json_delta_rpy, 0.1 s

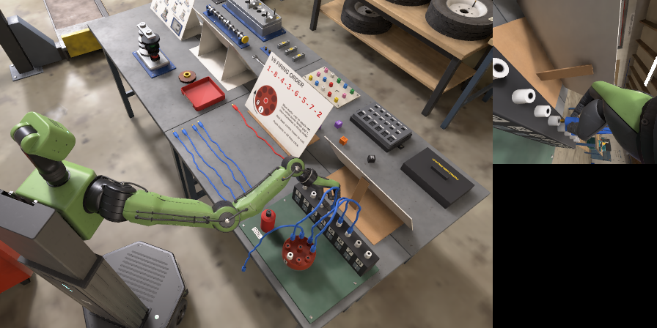R 382 -812 986, -49 -49 -72, 63 -77 10, 3, tips 15 33 124, 16 57 125, 7 45 63, -10 43 56. Base. Camera -311 -733 2113, 55 20 -81, 34 -94 0

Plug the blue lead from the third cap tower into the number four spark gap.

{"arm": {"position": {"x": -0.3, "y": -0.2, "z": -1.9}, "grip": 0.00}}
